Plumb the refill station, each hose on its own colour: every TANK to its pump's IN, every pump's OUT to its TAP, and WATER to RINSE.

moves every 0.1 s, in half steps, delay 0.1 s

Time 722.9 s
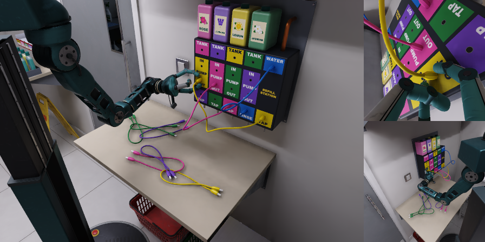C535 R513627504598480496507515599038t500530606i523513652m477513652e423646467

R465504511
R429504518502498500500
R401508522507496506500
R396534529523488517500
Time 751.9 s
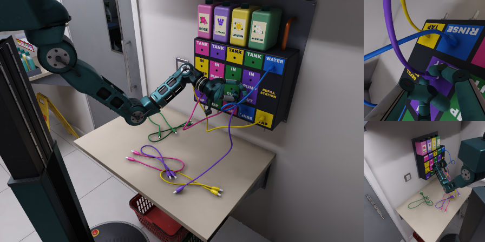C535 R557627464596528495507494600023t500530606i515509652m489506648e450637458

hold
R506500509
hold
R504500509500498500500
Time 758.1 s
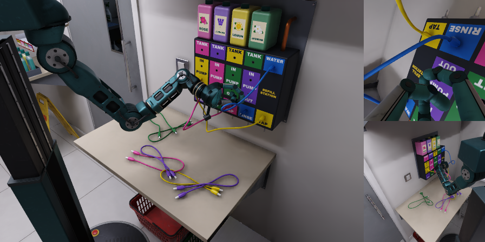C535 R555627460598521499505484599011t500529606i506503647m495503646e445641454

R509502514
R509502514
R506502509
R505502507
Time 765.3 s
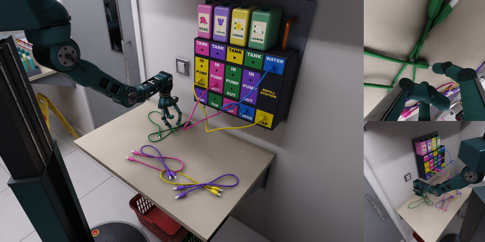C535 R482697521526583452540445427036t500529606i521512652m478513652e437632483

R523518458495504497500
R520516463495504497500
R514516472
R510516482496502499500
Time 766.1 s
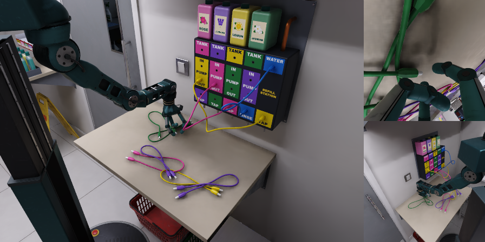C535 R488704512526580446536440428036t500530606i521512652m478513652e439634479

R500512500
R500508500
R500506500
R499504504
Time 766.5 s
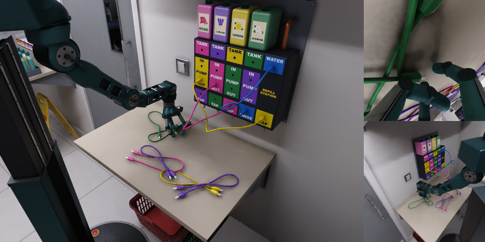C535 R488706512526580446536440428036t500529606i521512652m478513652e439633480

R493502513
R486500526
R483500533
R485500534
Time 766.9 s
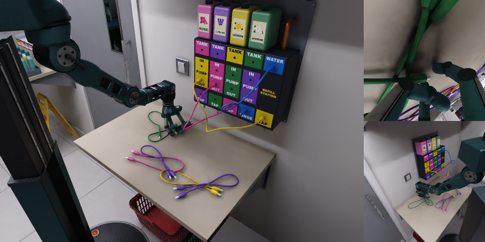C535 R486706515526580447536440428036t500530606i521512652m478513652e439631482

R483500533
R486498530
R490498518
R499498504
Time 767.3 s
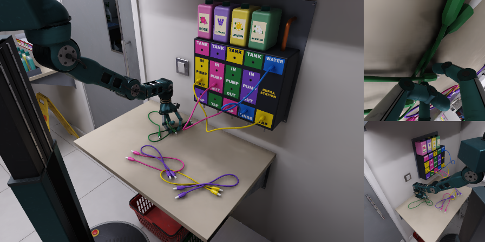C535 R483706522527580446536440428036t500529606i521512652m478513652e439625489

hold
hold
hold
R500500500
Ri491495500m509495500
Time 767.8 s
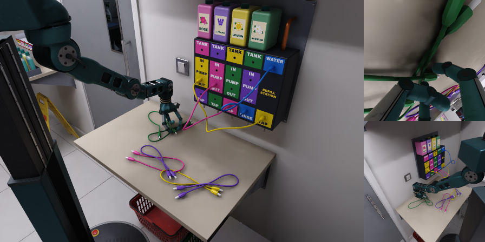C535 R483706521526580447536440428036t500530606i521512652m478513652e439626488

Ri479488490m520488491
Ri478487488m522487489
Ri478487484m522487485
Ri478487484m522487485
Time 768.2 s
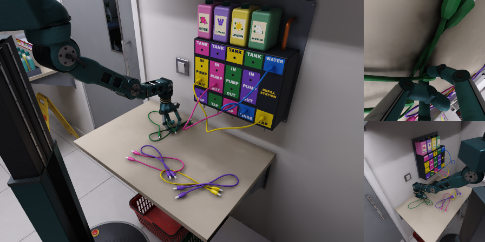C535 R483706521526580447536440428024t500530606i512507650m485508651e439626488

hold
Rm522487485
hold
hold
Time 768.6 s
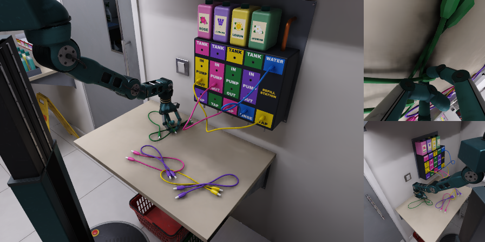C535 R483706521526580447536440428023t500530606i511507649m485508650e439626488

hold
R502486500500500498500
R505472497501496496500
R512464474498488491500
R520464445493478484500
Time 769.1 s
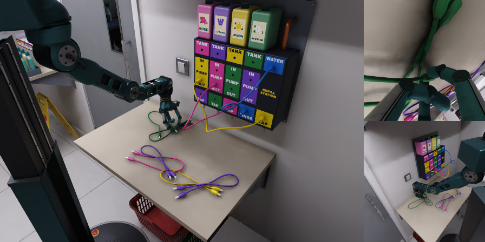C535 R484701520531579448537439430023t500529606i511507649m485508650e437631484

R530470406485464472500
R538476379477454463500
R540464367467450460500
R540444376459452463500
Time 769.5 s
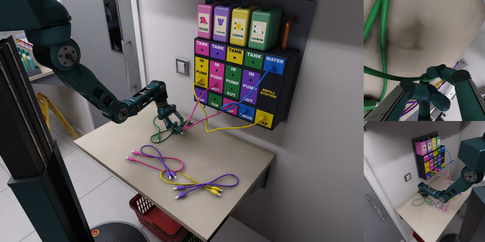C535 R492694498562562452539423450023t500530606i511507649m486508650e425647464

R540426390448456465500
R539418402440458467500
R533418419432462471500
R528424434428466475500
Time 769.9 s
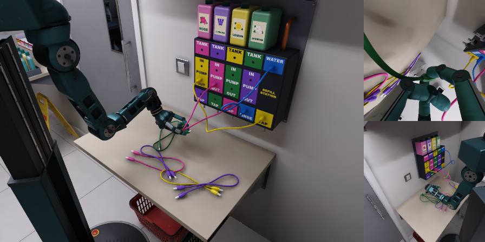C535 R501677478586528457528404495023t500530606i512507649m486508650e415652450

R520432451423468478500
R516438464422470484500
R509446477421474487500
R505452485420478489500
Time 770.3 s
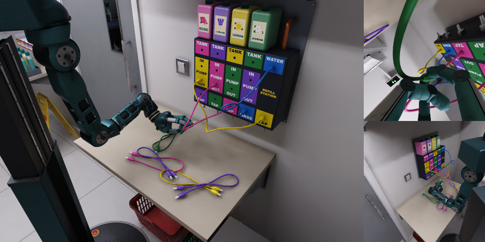C535 R504665471595499469514411544023t500529606i512507649m486508650e412654445

R499460494418482493500
R498466502417486495500
R494476509417490497500
R493484513417492497500
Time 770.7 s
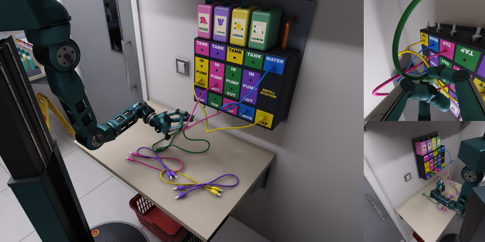C535 R504656471598481490501456590023t500530606i512507649m486508650e408654441

R495494522417498497500
R498504530419502495500
R509518547430508491500
R523526558443512488500
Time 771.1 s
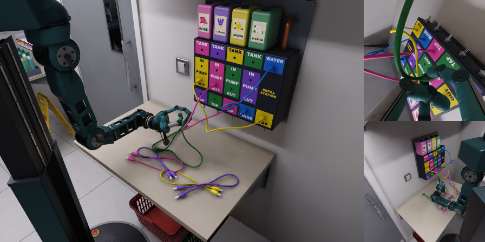C535 R504657477597476501502511599023t500529606i512507649m486508650e410654444

R551500541469504491500
R577464512496492501500
R582446497509488504500
R573446501508492500500
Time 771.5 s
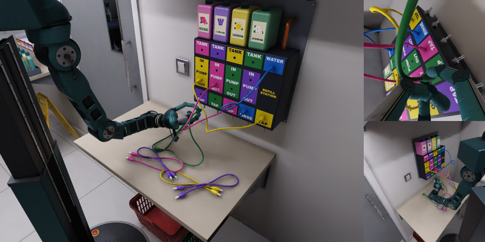C535 R517652483596473505501522598023t500530606i512507649m486508650e418652451

R551464509504496499500
R533482517502498498500
R517496518
hold
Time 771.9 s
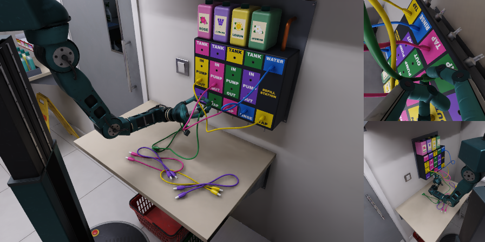C535 R525647485596472506499520598023t500530606i512507649m486508650e423650454

hold
hold
hold
hold
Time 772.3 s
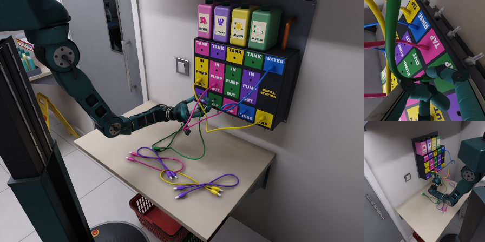C535 R525647485596472506499519598023t500529606i512507649m486508650e424650455

hold
hold
hold
hold
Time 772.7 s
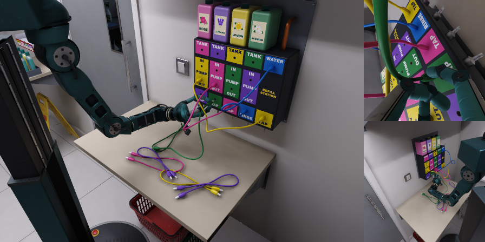C535 R525647486596472506499520598023t500530606i512507649m486508650e424650455

hold
R505498507497498504500
R509496514495498505500
R513496517
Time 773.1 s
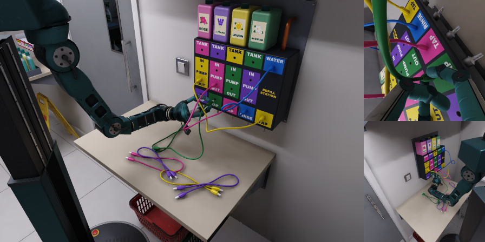C535 R526647486596474507498521598023t500530606i512507649m486508650e424650455

R512500513
R510502510
R508500510
R508500510500498502500
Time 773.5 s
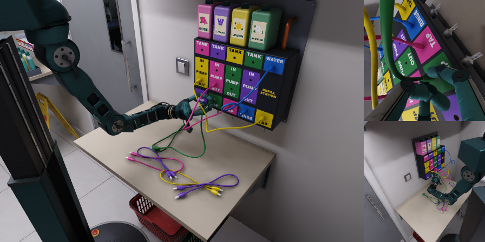C535 R528647489596474507498522598023t500530606i512507649m486508650e426648458

hold
R507502508
hold
hold
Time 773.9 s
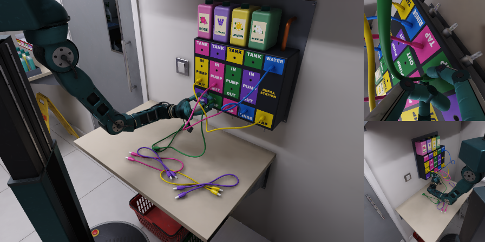C535 R528647489596475508498521598023t500530606i512507649m486508650e427648458

hold
hold
R515502517498498502500
R521502527495498503500
R523502527
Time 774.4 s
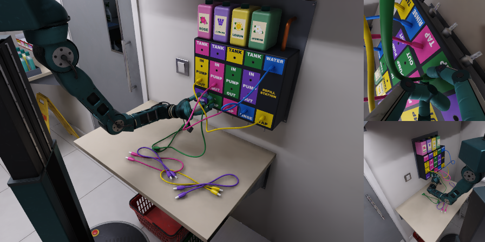C535 R529647490596475508497522598023t500529606i512507649m486508650e428647459

R519502526495498503500
R519502526
R519504526498496502500
hold
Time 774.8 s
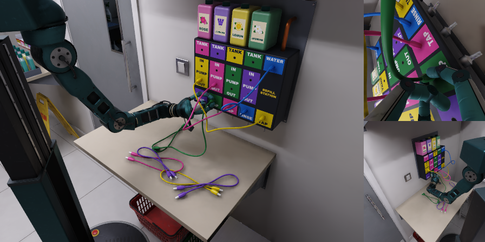C535 R529646491597476508497524597023t500530606i511507649m486508649e429647460

hold
hold
hold
hold
